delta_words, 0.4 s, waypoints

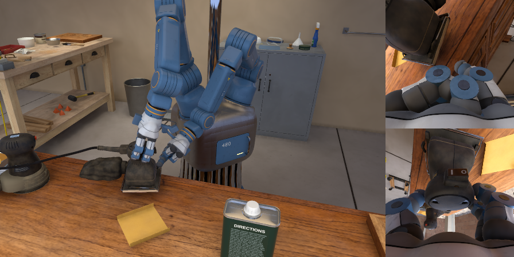R -155 451 770, -39 92 -8, 19 0 -98, 69, tips 0 -48 116, 17 43 117, -15 43 118. L -97 572 871, -64 56 -52, -33 41 85, 0, tips 0 20 119, 15 11 51, -15 12 50. Camera 613, 1 45 89, 100 -1 0

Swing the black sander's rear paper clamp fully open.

R right 14 down 31 away 12 cw 1 tipleft 1 close 15t500522495i495481496m501481496 L left 3 down 3 near 2 tipaway 0 open 3t500500500i499483482m500482481
